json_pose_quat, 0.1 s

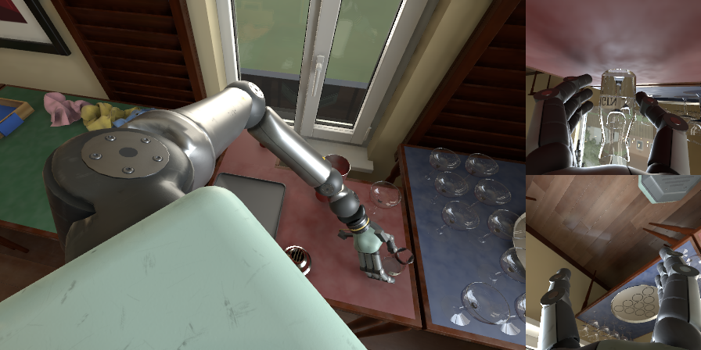R 424 -542 1082, 0 0 -100, 0 100 0, 126, tips 0 -75 145, 23 74 147, 0 74 147, -23 74 147. L 505 5 779, 16 -77 -62, 98 20 -1, 63, tips 0 42 145, 23 -39 147, 0 -39 147, -23 -39 147. Base. Head 52 53. Camera 100 56 1485, 37 47 -80, 79 -62 0
{"right": {"position": [0.424, -0.542, 1.082], "rotation": [0.001, 0.000, -1.000, -0.001], "gripper": 0.126, "thumb": [0.000, -0.075, 0.145], "index": [0.023, 0.074, 0.147], "middle": [0.000, 0.074, 0.147], "ring": [-0.023, 0.074, 0.147]}, "left": {"position": [0.505, 0.005, 0.779], "rotation": [0.337, 0.566, 0.699, -0.278], "gripper": 0.063, "thumb": [0.000, 0.042, 0.145], "index": [0.023, -0.039, 0.147], "middle": [0.000, -0.039, 0.147], "ring": [-0.023, -0.039, 0.147]}, "base": [0.000, 0.000, 0.000], "head": [0.905, 0.929]}

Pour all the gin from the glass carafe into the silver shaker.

{"right": {"position": [0.424, -0.541, 1.082], "rotation": [0.000, 0.000, -1.000, -0.001]}, "left": {"position": [0.505, 0.003, 0.778], "thumb": [0.000, 0.040, 0.145], "index": [0.023, -0.040, 0.147], "middle": [0.000, -0.040, 0.147], "ring": [-0.023, -0.040, 0.147]}}
